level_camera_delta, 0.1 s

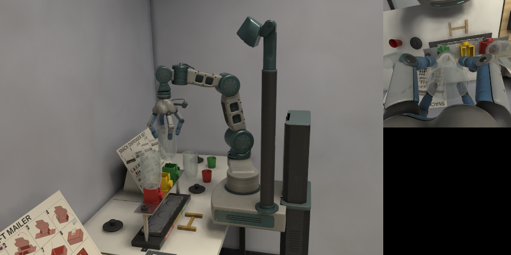R -129 475 1572, 0 100 0, -93 0 -36, 76, tips 0 -47 157, 48 0 157, 0 48 157, -48 0 157. Base. Camera 851, -1 28 96, 100 4 0

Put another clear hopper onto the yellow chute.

R485499450500490500485t500514496i478500494m500476494r524500493 B500500500
